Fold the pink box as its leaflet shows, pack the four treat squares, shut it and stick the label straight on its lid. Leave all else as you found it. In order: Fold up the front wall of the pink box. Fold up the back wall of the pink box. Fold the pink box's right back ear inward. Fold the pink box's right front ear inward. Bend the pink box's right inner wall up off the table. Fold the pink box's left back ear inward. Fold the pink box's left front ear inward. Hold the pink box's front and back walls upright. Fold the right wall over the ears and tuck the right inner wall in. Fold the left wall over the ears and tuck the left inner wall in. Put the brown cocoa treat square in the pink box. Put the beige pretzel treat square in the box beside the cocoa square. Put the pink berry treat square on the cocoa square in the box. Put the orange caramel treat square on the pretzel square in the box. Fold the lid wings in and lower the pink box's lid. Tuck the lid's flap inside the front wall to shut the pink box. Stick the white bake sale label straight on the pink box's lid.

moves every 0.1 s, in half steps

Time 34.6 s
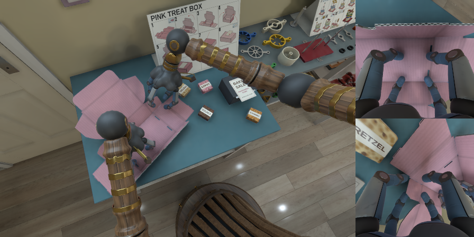C567 R485679347472590468440457432060t500461679i540500679m500540679r461500679e596618324 L458684295500600501505501400090t500554679i553501679m500444679r446500679e483636196

R539498457496500506500e546530469 Lr491497502
R538496455492500507500 Lt500506502m499494501
R528490451487500510500
R514486447482498514500 Li509497503
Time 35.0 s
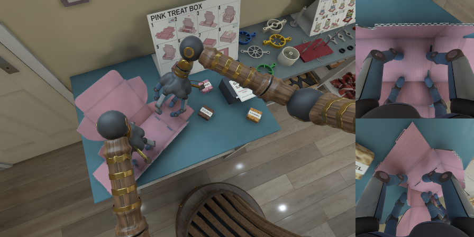C567 R492677337465586462443449436060t500461679i540500679m500540679r459500679e606625316 L458684295500600500505500400092t500554679i553501679m500442679r444499679e482636196

R493484449480498514500r502500499 Lm499497502
R477486451480498514500
R465494454482498515500 Lt500507502m499498502r495499502
R461502461484500515500r502502499 Lt500507501i510497502m499498501r496499502
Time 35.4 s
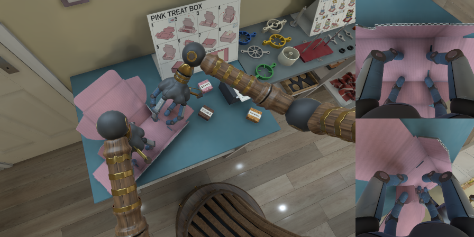C567 R486675327457575450451434443060t500460679i540500679m500540679r461499678e606630309 L458684295500600501505501400092t500554679i553501679m500443680r442499679e482636196

R467506470485500512500
R479506485490500508500r500502500 Lm499499500r498499501
R497504499500500500500 Li510496502
R516498513509502495500r499501501 Li510496502m498500500r498499501
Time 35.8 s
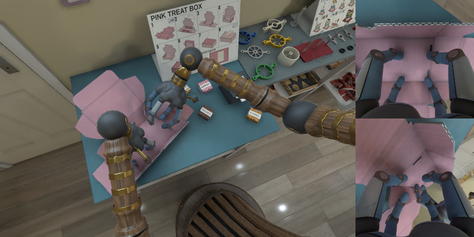C567 R483676325454572448453430446060t500460679i540500679m500540679r462501678e604631307 L458684295499600501505501400093t500556679i554501678m501443679r443499679e483636196

R536496527518502491500e524496508 Li511496502r499500501
R551496538525502486500 Lm498501500
R560494545530502482500r499500501 Lt500502501i504497502r501500500
R563496542530502484500 Lt500499500i500499501m499502500r502501500
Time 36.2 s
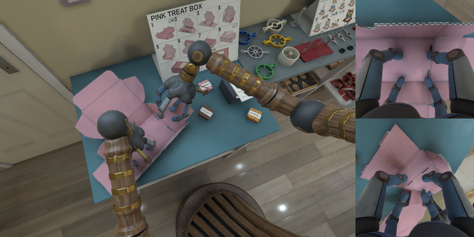C567 R495676334461585463445447435060t500460679i540500679m500540679r460501679e610630308 L458684295499600500505500400093t500556679i555500678m500443679r442500679e482636196

R563500523527504492500r500499500 Li498499501
R563502501521504498500 Li498500500r503500500
R560504489518504502500e532538421
R546504486513502501500e518532424
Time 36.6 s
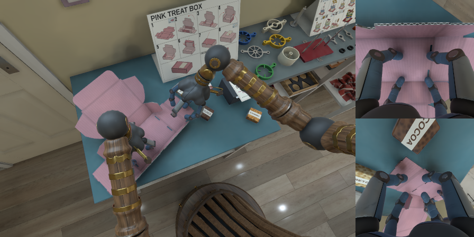C567 R508676335460589478443457430060t500460679i540500679m500540679r460500679e619636295 L458684295499600501505501400093t500555679i555500678m500443679r442499679e482636196

R530504482509502501500e508524439
R525504482509502501500
R525504482510502503500
R526502484508502503500e518510457
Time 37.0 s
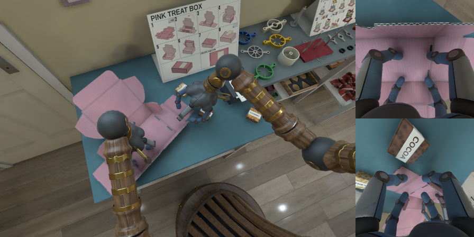C567 R514677332457589485443461428060t500460679i540500679m500540679r460500679e621642280 L458684295499600500505501400093t500555678i555500678m501443679r442499679e482636196

R507502474505500502500
R480502459
R458500465e495496519
R458500497498500501500e492488546
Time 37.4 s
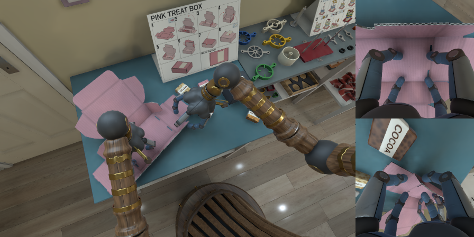C567 R509677326457589487443461427060t500460679i540500679m500540679r460500679e622642278 L458684295499600501505501400093t500555678i555500678m501443679r442499679e482636196

R462500523494500502500e483488550
R458498529490498508500e477486552
R450496526487496510500e478482560
R450498515479496506500i499500500e480470581
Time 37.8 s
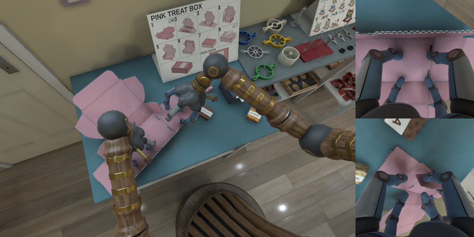C567 R500677332454586477446453430060t500460679i542500679m500540679r460500679e618639290 L458684295499600500505501400093t500555678i555500678m500443679r442499679e482636196

R449502502472494500500i498499499e472462588
R452500493469494497500e461464577
R455500479469492497500i497500499
R461500466471494503500i497502500
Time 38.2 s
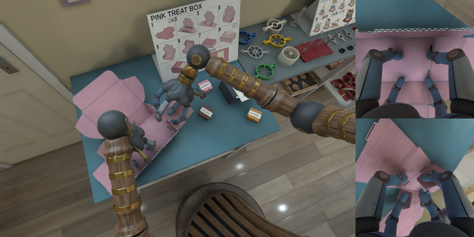C567 R490677329458579455449439440060t500460679i540498679m500540679r461499679e611631307 L458684295499600500505500400093t500556679i555500678m501443679r442500679e482636196

R466500457476498509500
R478500459483500511500
R488500468488500509500i500502500
R499500487r499501500
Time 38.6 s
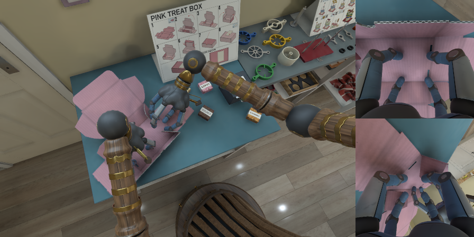C567 R486677321453570446453429448060t500460679i538500679m500540679r461499679e607632305 L458684295499600500505501400093t500555678i555500678m501443679r442499679e482636196

R508500505
R519498522i502501500r499501500
R529498536i502500500
R535498546i503500500
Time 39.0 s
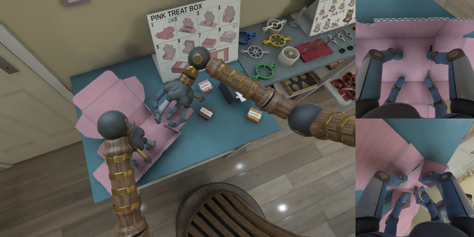C567 R491676327453570446454428448060t500460679i539501678m500540679r460500679e609632305 L458684295499600500505500400093t500555678i555500678m501443679r442499679e482636196

R539496551e518484523
R542496552i501499500e518482525
R543496550t500503500i499499500m500498500r502500500e518486523
R557496549t500508500i493499500m500493500r508500500e525492514
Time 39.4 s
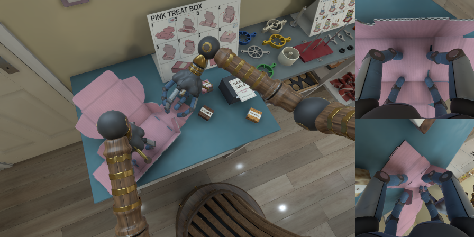C567 R500676339453570446454428448057t500462679i540500678m500539679r461500679e613629310 L458684295499600500505500400093t500555678i555500678m501443679r442499679e482636196

R571496545500502500500t500511500i489500500m500488500r512500500e533496502
R567500545502510499500t500505500i489500500r507500500e534502489
R555508543501518497500t500504500i495500500m500495500r505500500e530506482
R536510533501518497500t500502499m500498499r502500499
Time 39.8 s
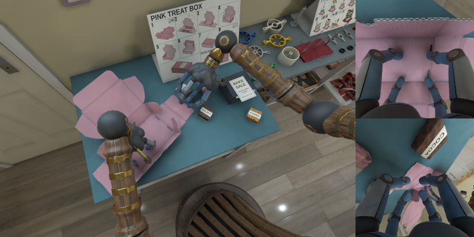C567 R514676349448570451449429452038t500471679i529500679m500529679r470500679e620630307 L458684295499600500505501400093t500555678i555500678m500443679r442499679e482636196

R520506524501512497500t500507498i494500497m500493497r509500497
R506502510501506497500t500501499i498500499m500498499r502500499
R501500502t500504499i493500498m500494498r506500498
R499500498t500498501i502500502m500503502r497500502
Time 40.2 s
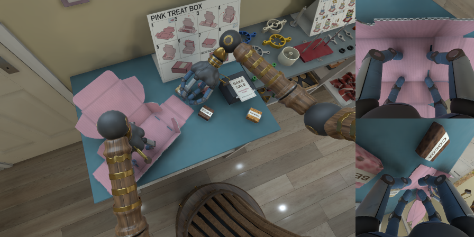C567 R516677351447571454446429454029t500475678i525500677m500524677r476500677e622631306 L458684295499600500505500400093t500555678i555500678m501443679r442499679e482636196

Rt500498501i502500502
R499500498
R495508493
R491518488
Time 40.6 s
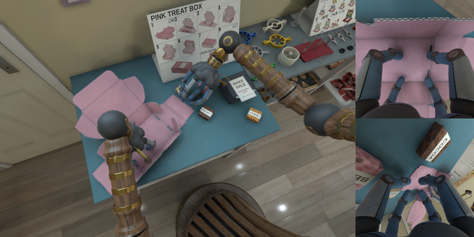C567 R515678350447571454446430454035t500473679i527500679m500528679r472500679e622631305 L458684295499600500505500400093t500555678i555500678m500443679r442499679e482636196

R487522484
R484520481
R484512481
R486504482500502500500
